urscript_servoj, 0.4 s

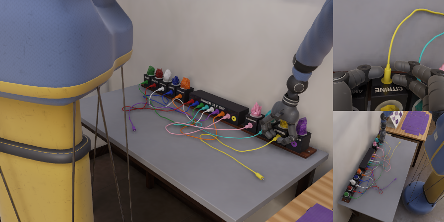R joints 70 82 -114 97 -40 1 39, 507 -667 43, 9 17 -98, 45 87 19, 19, tips 0 -22 158, 15 20 160, -15 19 160. Torso joints 918. Base. Camera -837 -649 723, 86 30 -41, 34 -94 2
servoj([1.2272, 1.4323, -1.9862, 1.6861, -0.7006, 0.0208, 0.6802])
rq_move(223)
set_thumb([0.000, -0.022, 0.158])
set_index([0.015, 0.020, 0.160])
set_middle([-0.015, 0.019, 0.160])
set_torso([0.918])
set_base([0.000, 0.000, 0.0000])

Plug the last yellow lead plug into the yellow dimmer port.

servoj([1.2364, 1.4711, -1.9728, 1.7353, -0.7232, 0.0033, 0.6892])
set_thumb([0.000, -0.021, 0.158])
set_middle([-0.015, 0.022, 0.160])
set_base([0.000, 0.000, -0.0001])
